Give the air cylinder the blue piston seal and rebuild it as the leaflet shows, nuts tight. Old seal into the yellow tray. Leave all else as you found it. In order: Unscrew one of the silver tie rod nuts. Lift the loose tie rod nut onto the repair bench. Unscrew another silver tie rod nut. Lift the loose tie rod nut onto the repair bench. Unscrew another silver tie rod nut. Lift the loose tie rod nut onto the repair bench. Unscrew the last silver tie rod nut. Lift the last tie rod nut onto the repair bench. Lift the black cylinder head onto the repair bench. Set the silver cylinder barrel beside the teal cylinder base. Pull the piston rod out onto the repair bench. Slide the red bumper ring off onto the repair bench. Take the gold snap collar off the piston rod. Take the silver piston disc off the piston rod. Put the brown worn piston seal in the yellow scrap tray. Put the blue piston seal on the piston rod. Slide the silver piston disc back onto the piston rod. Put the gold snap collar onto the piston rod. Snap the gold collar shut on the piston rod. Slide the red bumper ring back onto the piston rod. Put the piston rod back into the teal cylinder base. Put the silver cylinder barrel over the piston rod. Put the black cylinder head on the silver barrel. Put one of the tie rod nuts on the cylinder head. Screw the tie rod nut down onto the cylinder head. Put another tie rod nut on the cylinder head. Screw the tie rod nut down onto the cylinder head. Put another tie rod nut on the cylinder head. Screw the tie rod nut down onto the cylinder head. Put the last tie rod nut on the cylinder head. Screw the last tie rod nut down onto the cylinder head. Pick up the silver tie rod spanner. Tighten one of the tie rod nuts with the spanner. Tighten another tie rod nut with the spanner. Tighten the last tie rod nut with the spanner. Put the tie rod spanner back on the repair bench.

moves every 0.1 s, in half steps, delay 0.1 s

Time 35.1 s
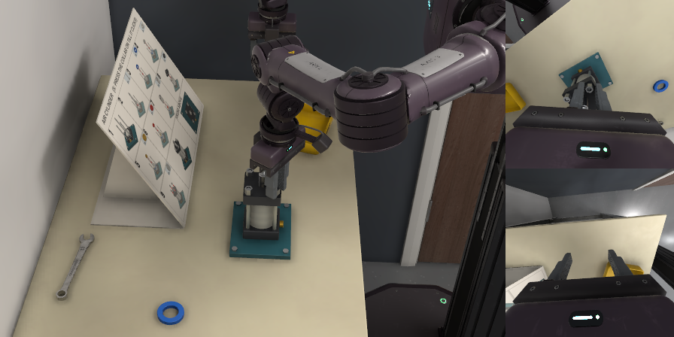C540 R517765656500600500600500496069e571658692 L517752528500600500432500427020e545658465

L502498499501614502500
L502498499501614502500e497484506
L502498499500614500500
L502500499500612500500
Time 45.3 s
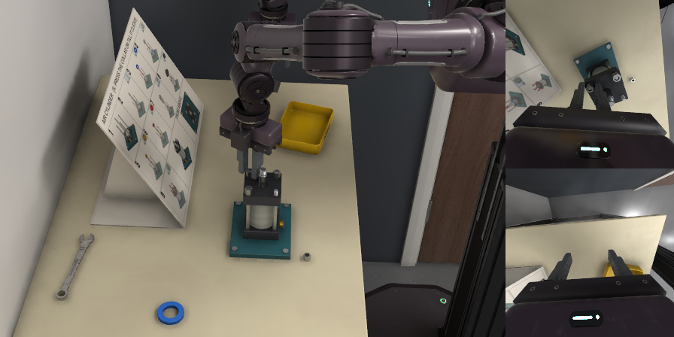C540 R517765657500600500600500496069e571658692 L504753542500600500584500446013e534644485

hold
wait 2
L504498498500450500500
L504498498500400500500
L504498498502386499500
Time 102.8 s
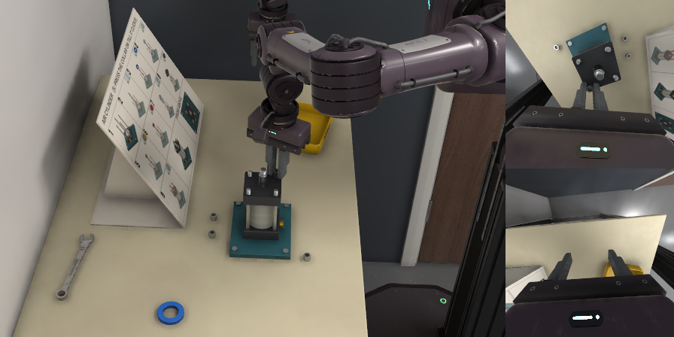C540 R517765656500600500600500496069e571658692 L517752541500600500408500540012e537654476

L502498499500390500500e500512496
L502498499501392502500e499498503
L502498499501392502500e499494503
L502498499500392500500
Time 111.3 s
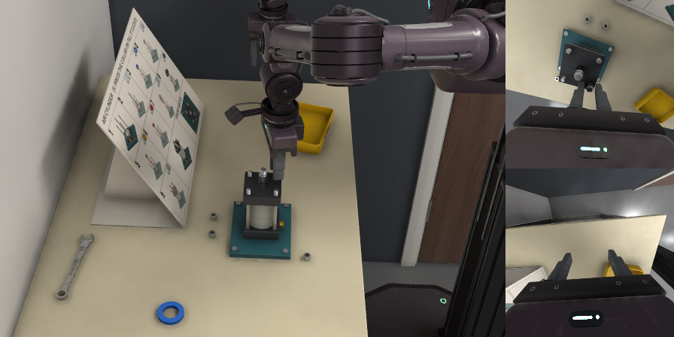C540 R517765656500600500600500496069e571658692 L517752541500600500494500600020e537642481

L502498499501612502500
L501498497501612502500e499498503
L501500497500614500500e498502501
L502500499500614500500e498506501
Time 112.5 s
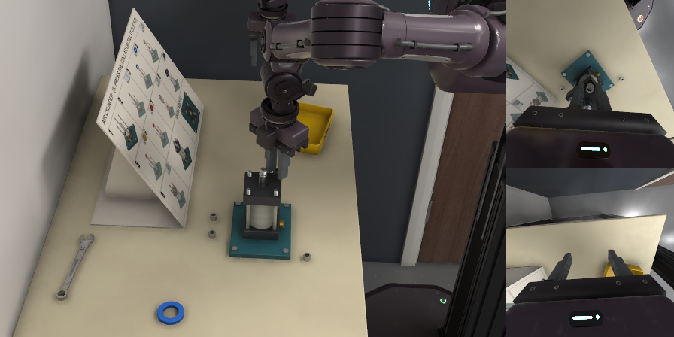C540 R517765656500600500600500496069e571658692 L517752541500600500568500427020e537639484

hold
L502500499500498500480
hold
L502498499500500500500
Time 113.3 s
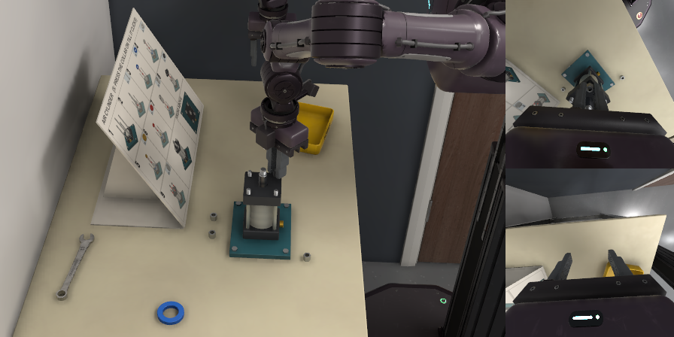C540 R517765656500600500600500496069e571658692 L517752541500600500567500426012e537639484

L502500499500450500500
L502500499500406500500
L504500498500388500500
L504500498501384502500e500524487
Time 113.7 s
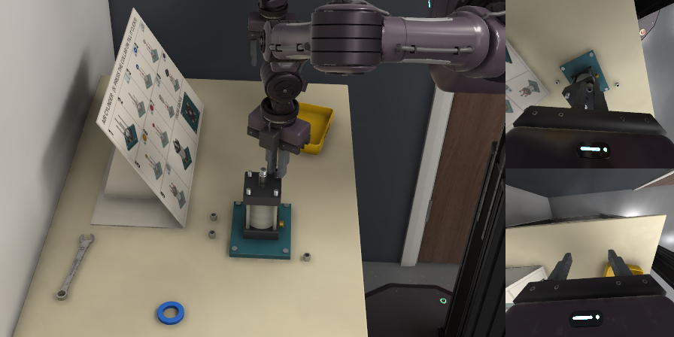C540 R517765656500600500600500496069e571658692 L517752541500600500589500455012e537641482

L504498498501384502500
L504498498500384500500
L504498498502384499500
L504498498502384499500e501520493
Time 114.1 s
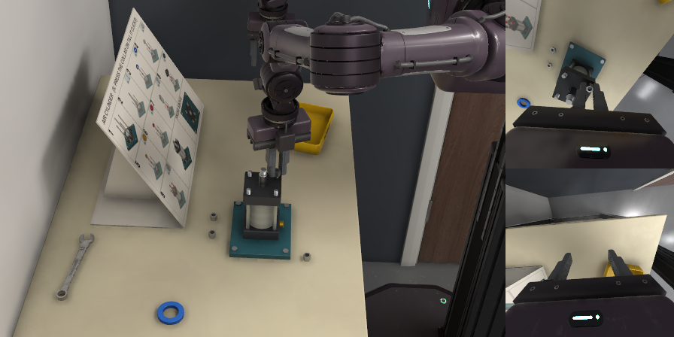C540 R517765656500600500600500496069e571658692 L517752541500600500591500541012e537647479

L504498498500384500500
L504498498500384500500
L504498498500384500500
L504498498500384500500e500518496
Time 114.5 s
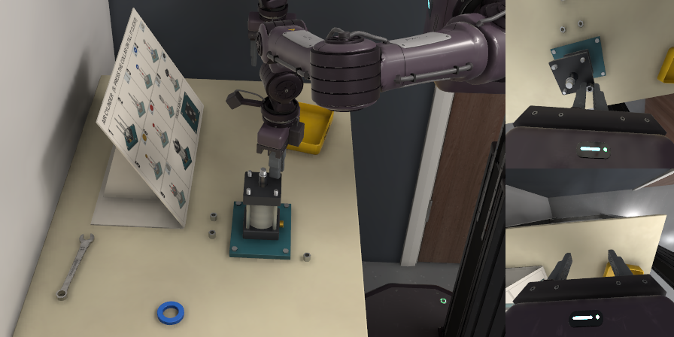C540 R517765656500600500600500496069e571658692 L517752541500600500525500597012e537652477

L504498498500382500500
L504498498500382500500
L502498499502384499500e499506503
L502498499500384500500e497492506
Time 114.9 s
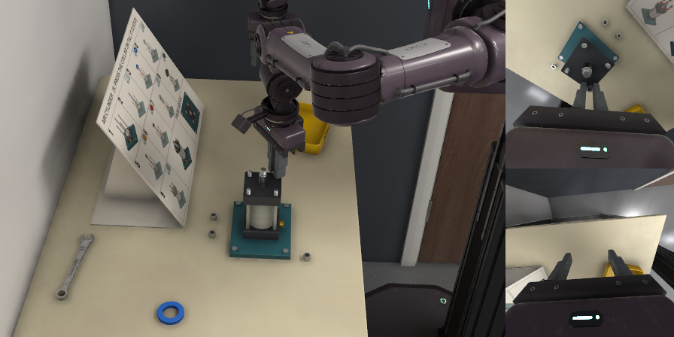C540 R517765656500600500600500496069e571658692 L517752541500600500440500580012e538656475

L502498499500384500500
L502498499500384500500e499500498
L502498499500384500500e497492504
L502498499500384500500
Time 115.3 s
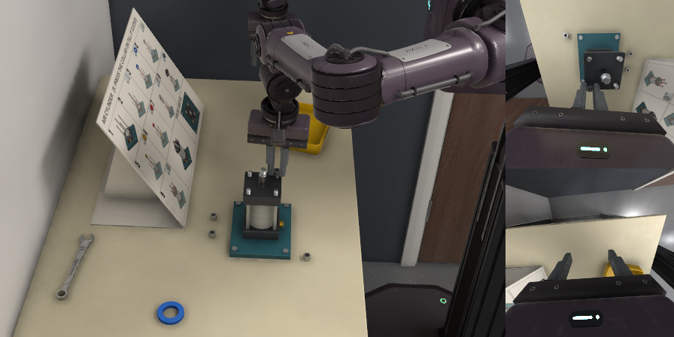C540 R517764656500600500600500496069e571658692 L517751541500600500400500504012e538656476

L502498499500384500500e499496498
L502498499501392502500e498490505
L504498498500434500500
L504498498500476500500
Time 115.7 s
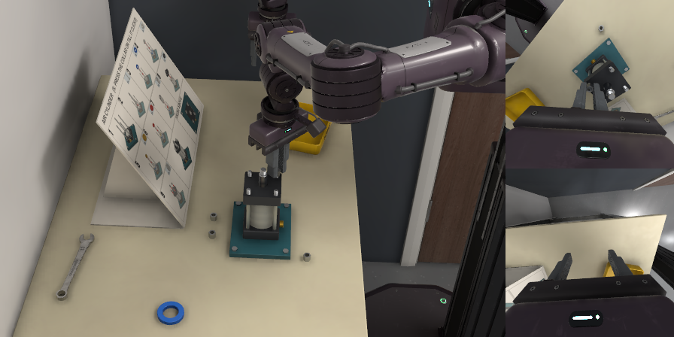C540 R517765656500600500600500496069e571658692 L517751541499600500432500426012e538655476

hold
hold
L502484499500516500500
L503470501500538500500e500466504
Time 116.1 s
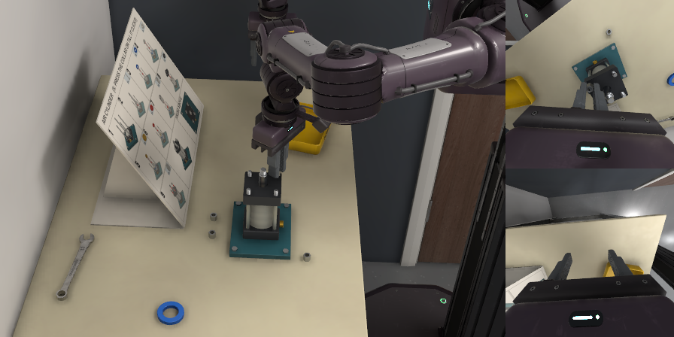C540 R517765656500600500600500496069e571658692 L517751541500600500441500420012e538655476

L503474510500566500500e495456516
L502488521500592500500e488468529
L503506530500604500500e483480541
L502518538500606500500e479498545
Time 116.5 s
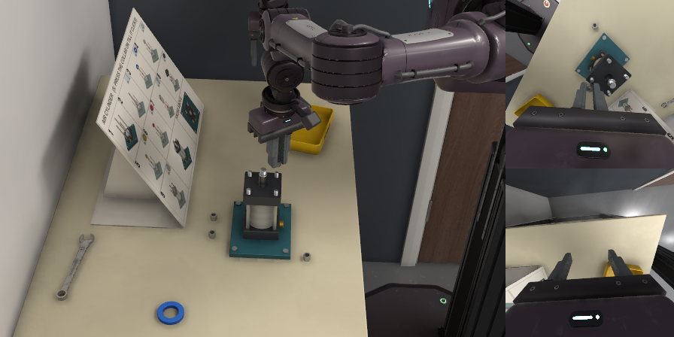C540 R517764656500600500600500496069e571657692 L518747544500600500410500457012e537648479

L500530543500608500500
L502542546501608502500
L503556548501606502500
L502566546501606502500e478518573
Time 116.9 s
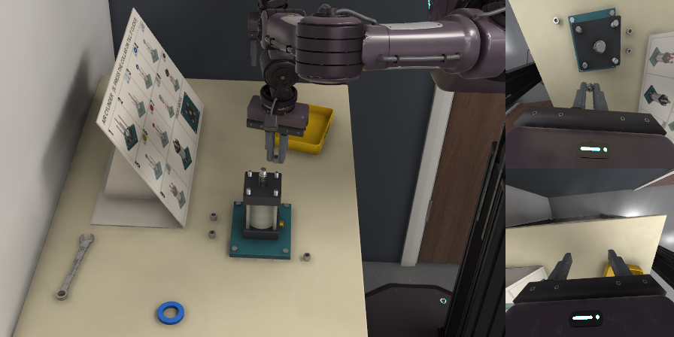C540 R517765657500600500600500496069e571658692 L517754554500600500407500537012e532648490

L503576539501608502500e482522573
L502582533501606502500e486528571
L502584521500598500500e490544558
L501578511501584502500e494562531
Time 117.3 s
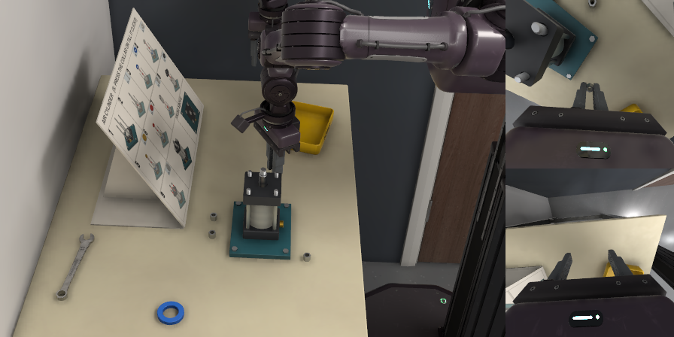C540 R517765657500600500600500496069e571658692 L518771563500600500464500593012e528654506

L502560504503552501500e499562507
L502536499503520501510e502548495
L503516496500504500508e502528492
hold
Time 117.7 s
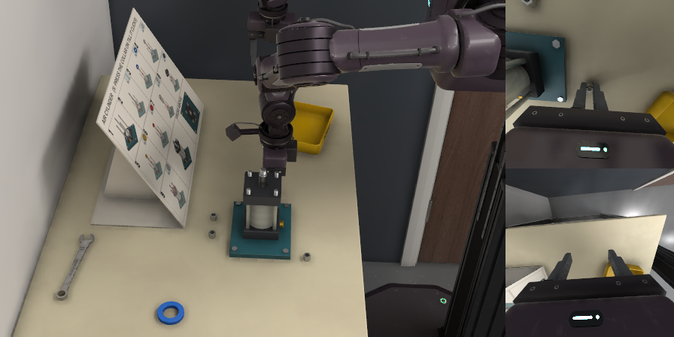C540 R517765656500600500600500496069e571657692 L517784565500600500505500600012e527665509

hold
hold
hold
L501498497
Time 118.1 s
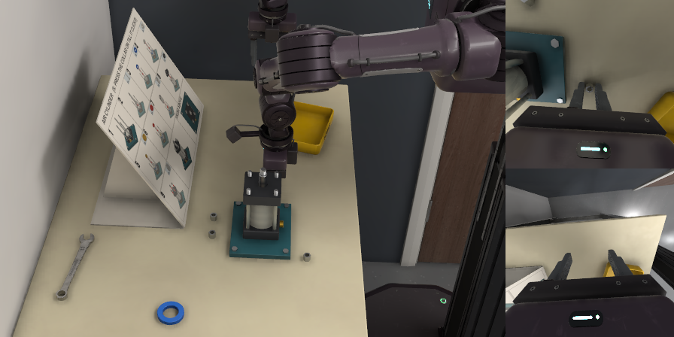C540 R517765657500600500600500496069e571658692 L518785565500600500505500600020e527667509

hold
hold
hold
L502464499501500502503e501496481
L503430496501500502513e501478472
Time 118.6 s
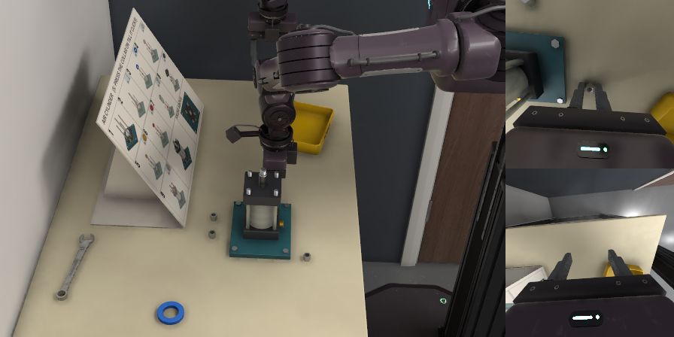C540 R517765657500600500600500496069e571658692 L518784565500600500505500600020e527667509

L501410493
L502402490499500498525
L500398482
L499400476500500500517
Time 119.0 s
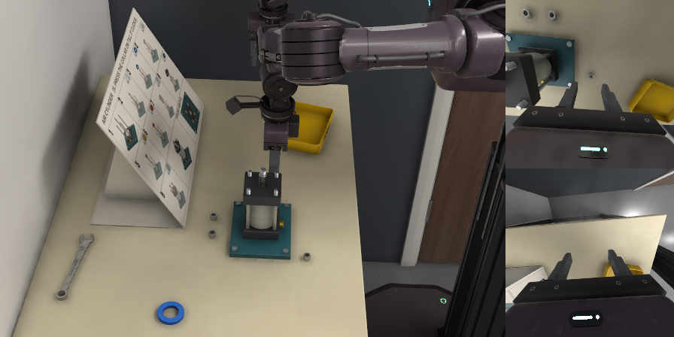C540 R517765656500600500600500496069e571657692 L517763563500600500505500600045e528658502

L495404464
L492412450499500498528
L489432431
L486456417500500500516e535472434
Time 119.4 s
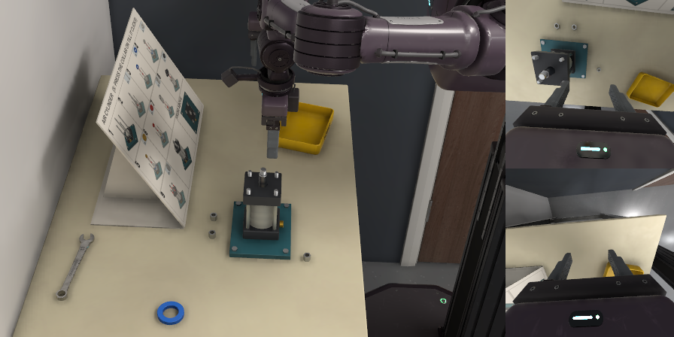C540 R517765657500600500600500496069e571657692 L515743555500600500505500600083e532646490

L483496412e533494437
L484532418e524514451
L491560444e507528476
L494572472e494534497
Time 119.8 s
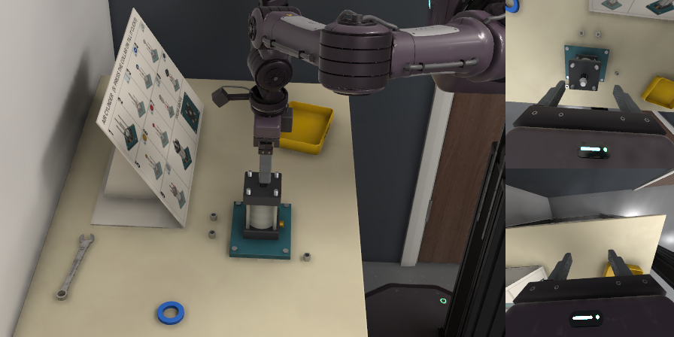C540 R517765656500600500600500496069e571658692 L511745537500600500505500600092e539644476

L499564489
L502546499
L503524501
hold
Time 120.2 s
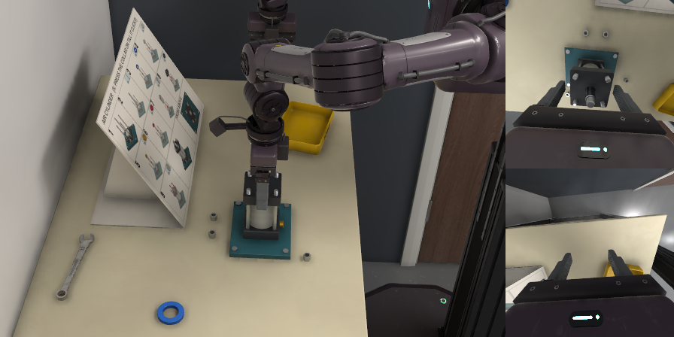C540 R517765656500600500600500496069e571658692 L511758535500600500505500600092e538650476

L504500498
L503500496500500500460
L501500497500500500460
L502498499500500500460
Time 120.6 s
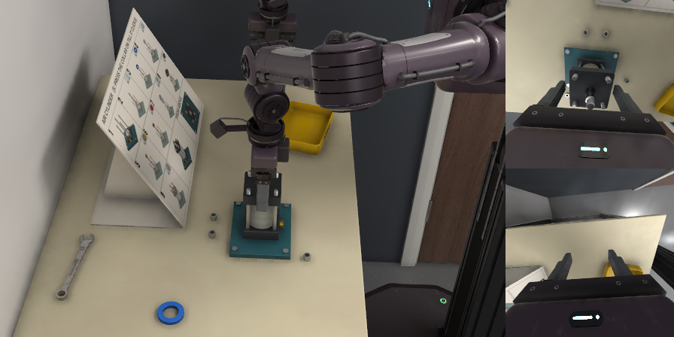C540 R517765656500600500600500496069e571658692 L511758535500600500505500600092e538651477

hold
hold
hold
hold
L502500499500500500460
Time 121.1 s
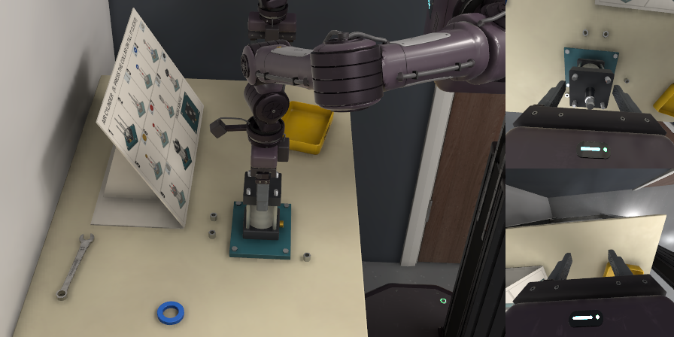C540 R517765656500600500600500496069e571658692 L511758535500600500505500600084e538651477

L501500497500500500460
L501500497500500500490
L502500499500498500490
L502500499500498500490
hold
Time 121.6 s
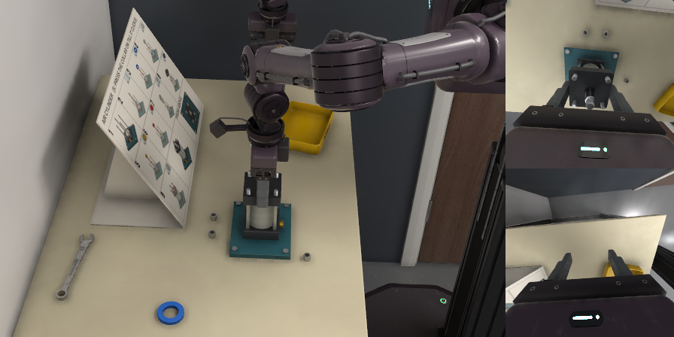C540 R517765656500600500600500496069e571658692 L511758535500600500504500600072e538651477

hold
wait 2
L501478497
L503454496
L504432498
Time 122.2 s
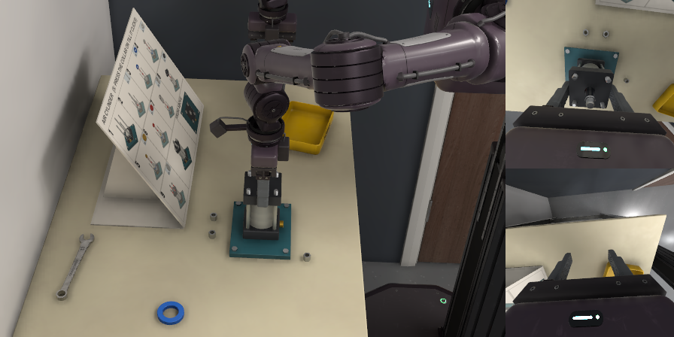C540 R517765656500600500600500496069e571658692 L511757535500600500504500600072e538650476

L501418497
L494414494
L484420486e517458493
L458452468
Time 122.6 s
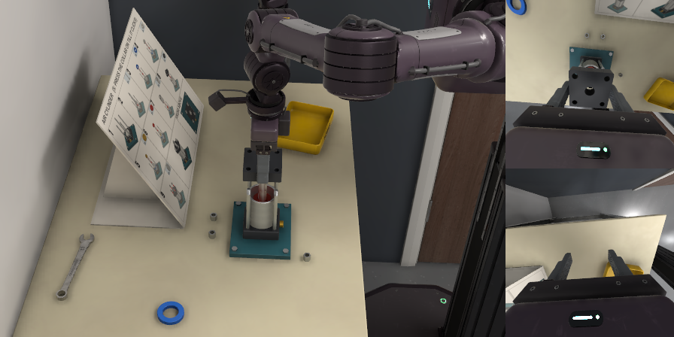C540 R517765656500600500600500496069e571658692 L510740534500600500504500600072e541643473

L433490450
L424524443
L428544445
L438558451
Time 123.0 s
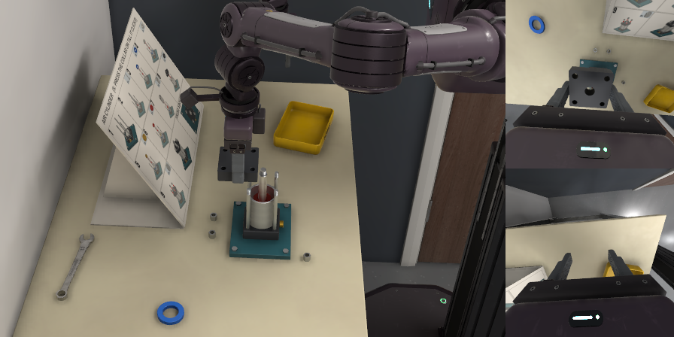C540 R517765656500600500600500496069e571658692 L497737525501600500504500600072e543641473

L445568457
L454578464
L460584471
L468592478e477568528
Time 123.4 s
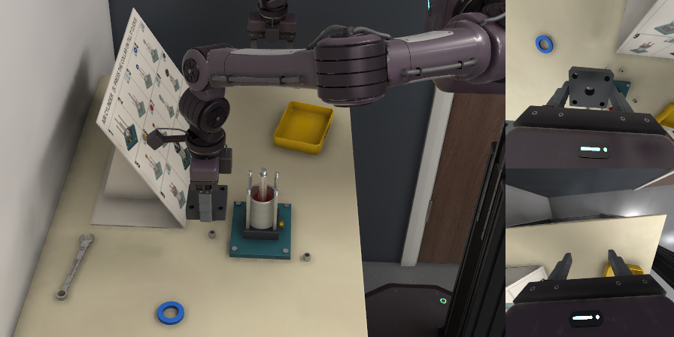C540 R517765656500600500600500496069e571658692 L484752516501600500504500600072e538649476

L477596483e479570529
L487594489e484564533
L494584494e486556534
L502562499e488544529
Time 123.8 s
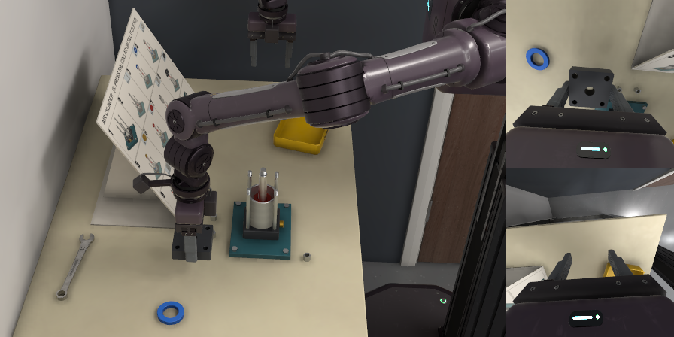C540 R517765656500600500600500496069e571658692 L478773511501600500504500600072e534663482

L505540502501502502520e494528519
L504516503
hold
hold
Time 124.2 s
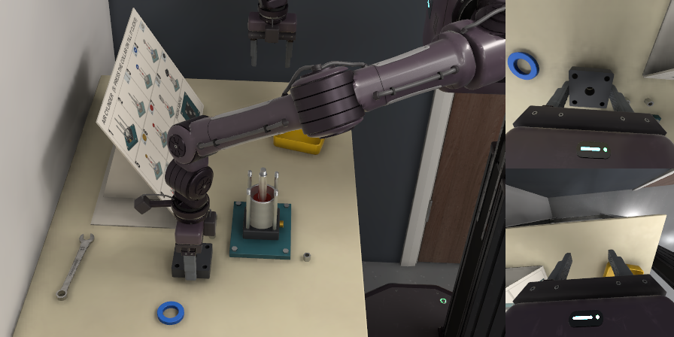C540 R517765656500600500600500496069e571658692 L478783511500600500505500600078e533668485

hold
hold
hold
hold
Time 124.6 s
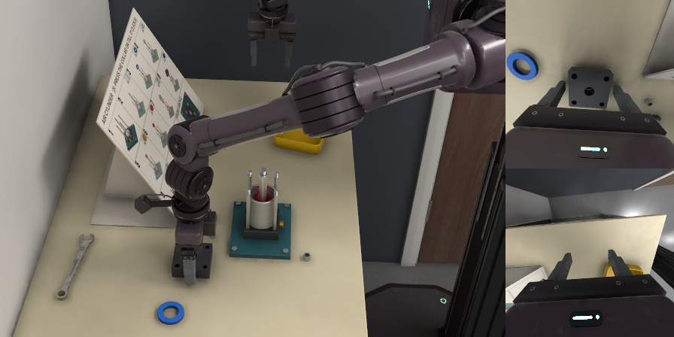C540 R517765656500600500600500496069e571658692 L478783511500600500505500600092e533669485

hold
L504464498
L504428500500498500496
L515406508
L530402518500500500493
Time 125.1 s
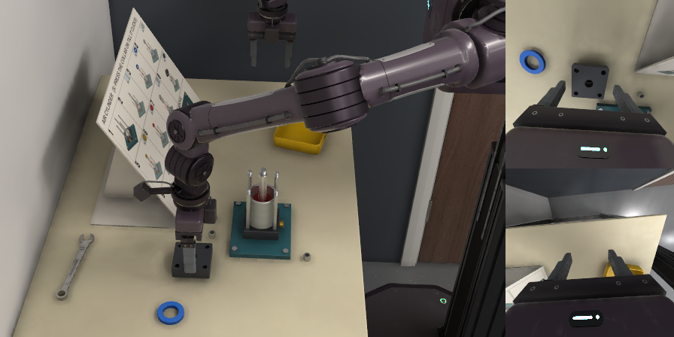C540 R517765656500600500600500496069e571658692 L478773512500600500504500600092e534664482

L543406529
L556416538499500498497
L566428544
L574438549e512468489
